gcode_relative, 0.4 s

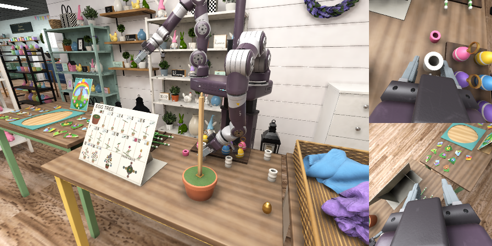R 355 -417 1224, 68 -31 -66, -41 -91 0, 56. L 332 102 804, 23 -65 -72, -94 -35 1, 57. Base. Camera 934 618 1269, -63 -68 -36, -73 68 -1

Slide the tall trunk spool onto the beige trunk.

T2 G91 G1 X0.9 Y-2.1 Z-2.7
